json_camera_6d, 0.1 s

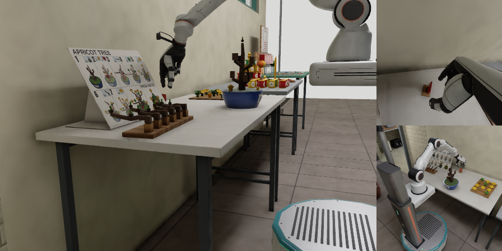R -104 -202 1552, -6 99 14, -40 -15 90, 44, tips 21 21 177, 22 111 178, 8 62 106, -14 57 94, -30 55 84. Base. Camera 945, -2 -98 -19
{"arm": {"position": [-0.104, -0.202, 1.552], "rotation": [-0.915, 0.005, -0.403, -0.399, -0.149, 0.905], "gripper": 0.044, "thumb": [0.021, 0.021, 0.177], "index": [0.022, 0.111, 0.178], "middle": [0.008, 0.062, 0.106], "ring": [-0.014, 0.057, 0.094], "little": [-0.030, 0.055, 0.084]}, "base": [0.000, 0.000, 0.000]}

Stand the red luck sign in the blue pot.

{"arm": {"position": [-0.119, -0.190, 1.561], "rotation": [-0.860, -0.026, -0.509, -0.501, -0.140, 0.854], "gripper": 0.044, "thumb": [0.021, 0.021, 0.177], "index": [0.022, 0.112, 0.178], "middle": [0.008, 0.061, 0.106], "ring": [-0.014, 0.058, 0.094], "little": [-0.030, 0.055, 0.084]}, "base": [0.000, 0.000, 0.000]}
